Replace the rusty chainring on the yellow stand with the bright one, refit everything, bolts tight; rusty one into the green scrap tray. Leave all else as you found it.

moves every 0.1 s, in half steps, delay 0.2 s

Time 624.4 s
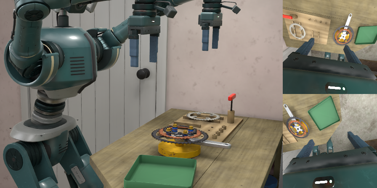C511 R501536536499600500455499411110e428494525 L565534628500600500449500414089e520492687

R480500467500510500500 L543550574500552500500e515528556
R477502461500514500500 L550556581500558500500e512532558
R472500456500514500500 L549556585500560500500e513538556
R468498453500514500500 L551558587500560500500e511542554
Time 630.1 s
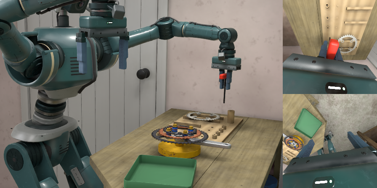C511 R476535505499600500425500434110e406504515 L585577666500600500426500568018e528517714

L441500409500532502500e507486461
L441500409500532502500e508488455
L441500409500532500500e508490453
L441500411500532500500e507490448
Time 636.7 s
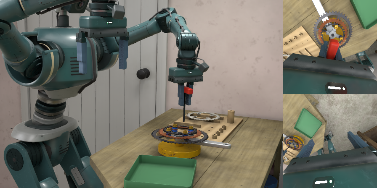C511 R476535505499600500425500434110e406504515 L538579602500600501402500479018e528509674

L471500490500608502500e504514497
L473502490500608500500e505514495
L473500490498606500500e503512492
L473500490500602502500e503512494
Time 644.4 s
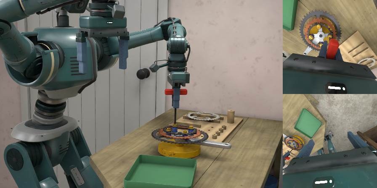C511 R476535505499600500425500434110e406504515 L533584611500600500492500600018e533518685

L500508500
L500504500
hold
hold
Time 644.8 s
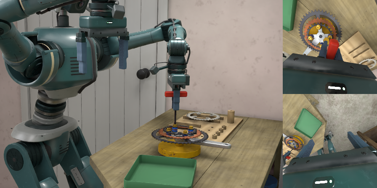C511 R476535505500600500425500434110e406504515 L532585611500600500492500600018e533519685

L500504500500486500500
L500506500500472500500
L500506500500456500500e498494500
L502506500500444500500
L502506500500436500500
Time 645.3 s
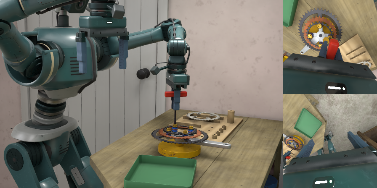C511 R476535505500600500425500434110e406504515 L532585611500600500478500598018e533519685

L502506500500432500500e496488497
L500506500500422500500
L500506500500412500500
L500506500500406500500e497488496
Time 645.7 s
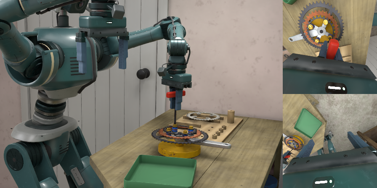C511 R476535505500600500425500434110e406504515 L532585611500600499435501576018e532516685

L500506500500402500500
L500504502500400500500e495486495
L500504502500400502500e493482495
L500504502500402502500
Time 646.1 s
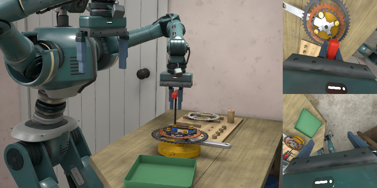C511 R476535505500600500425500434110e406504515 L532585611501600499400501506018e531513684

L500504502502402500500
L500504502502400500500e491482491
L500504502502400500500
L500504502500404500500e491480493
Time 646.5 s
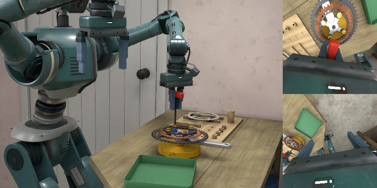C511 R476535505499600500425500434110e406504515 L533585611500600499417500444018e530510683

L500504502500412500500
L500504502502434500500
L500504502502458500500
L500504502500478500500
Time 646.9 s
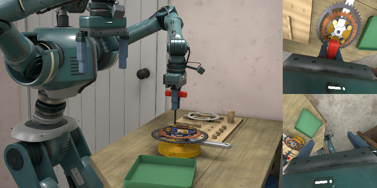C511 R476535505500600500425500434110e406504515 L533585611500600499474500403018e528505682

Le496494497
hold
hold
L500500502502510500500
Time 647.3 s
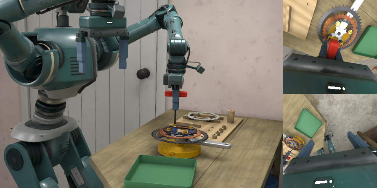C511 R476535505499600500425500434110e406504515 L532585611501600499484499401018e527504682

L500494502502520500500
L500480500502516500500
L500468500500514500500
L503474492500532500500
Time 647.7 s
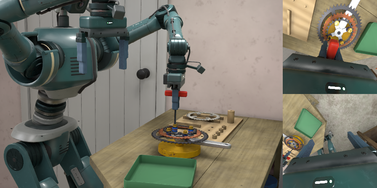C511 R476535505499600500425500434110e406504516 L533584611500600500475500403018e527505682

L504486484500554500500e503506490
L507496479500580500500e506514485
L507498475500598500500e509522481
L508500473500604500500e509528479
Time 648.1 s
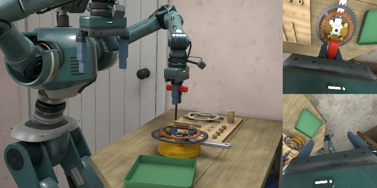C511 R476535505500600500425500434110e406504515 L534579608500600500439500421018e528505681

L508500473500606500500e507524479
L508500473500606500500e507524479
L508500473498606500500e505522474
L508500473498608500500e503520476
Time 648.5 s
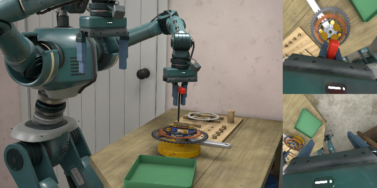C511 R476535505499600500425500433110e406504516 L535579602500600500401500489018e530511676

L508500473500608500500e503524476
L508500473500606498500e501522474
L508500473498606500500e501520478
L508500473500604500500e499520476
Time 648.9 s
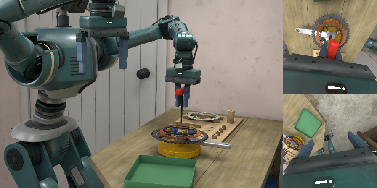C511 R476535505499600500425500434110e406504516 L537580596500600500424500565018e530516670

L507500475500596500500e497516475
L504500482500572500500e498512484
L502500488498546498500e499506492
L501500496498522498500e500502498
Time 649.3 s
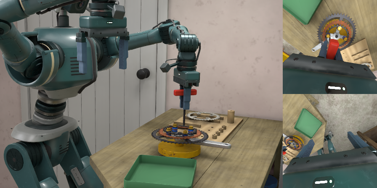C511 R476535505499600500425500434110e406504516 L539580591500600500482500598018e530520665

R500500500
hold
L500498500500500502500
hold
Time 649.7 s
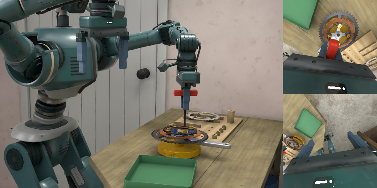C511 R476535505499600500425500434110e406504516 L539580591501600499492501600018e530520665

L500500500
L500502500
L502508500
L504514501
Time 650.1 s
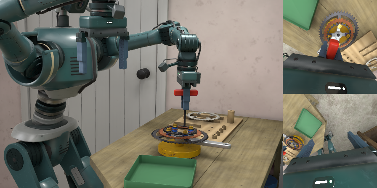C511 R476535505499600500425500434110e406504515 L539580591500600499492501600018e530520665

L504516501
L504514501500500498500
L502512500
L500510500
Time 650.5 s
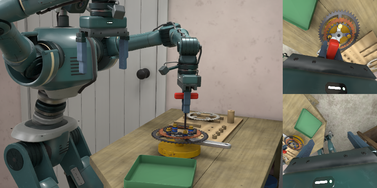C511 R476535505499600500425500434110e406504515 L540583591500600500492500600018e530522665

L500508500
L500508500
hold
hold
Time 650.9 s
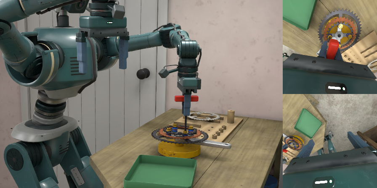C511 R476535505499600500425500434110e406504515 L540585591500600500492500600018e531523665

L500504500500488500500
L500506500500472500500
L500506500500456500500e498494498
L500506500500444500500
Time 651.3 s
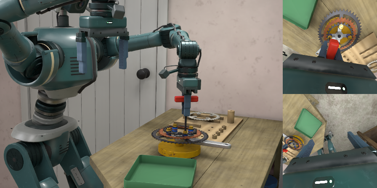C511 R476535505500600500425500434110e406504515 L540585591501600500485500599018e531523665

L500506500500436500500
L502506500500432500500e498494500
L502506500500422500500
L500506500500412500500e496488497
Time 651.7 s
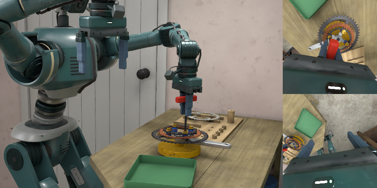C511 R476535505500600500425500434110e406504515 L540585591501600499441501581018e530521665

L500506500500406500500
L500504502500402500500e496488499
L500504502500400502500
L500504502500400502500e495486495
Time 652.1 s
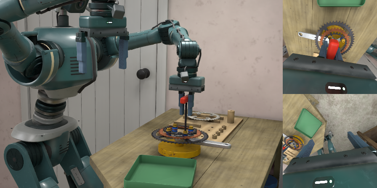C511 R476535505500600500425500434110e406504515 L540585591501600499403501524018e529519664

L500504502502400500500
L500504500502402500500
L500504502500402502500e495486495
L500504502500402502500
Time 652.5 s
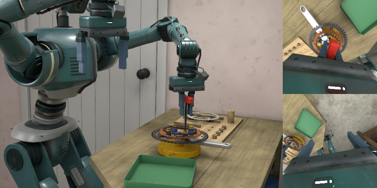C511 R476535505499600500425500434110e406504516 L540585591501600500412501452018e528516664

L500502502502404500500
L500502502502412500500e493486493
L500502502500434500500
L500502502500458500500
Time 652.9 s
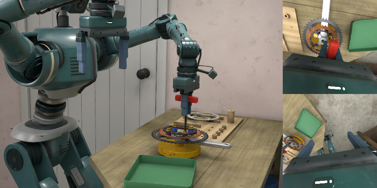C511 R476535505499600500425500434110e406504516 L540585591500600499465500406018e527513663

L500502502502480500500
L500502500502494500500
hold
hold
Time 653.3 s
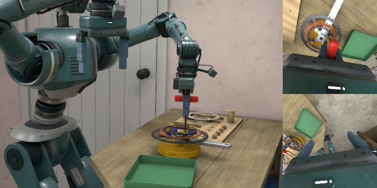C511 R476535505499600500425500434110e406504515 L540585591501600499484500401018e526512663

L500500502500512500500
L500494502500522500500
L502480502502516502500
L503468504502508500500e494484503
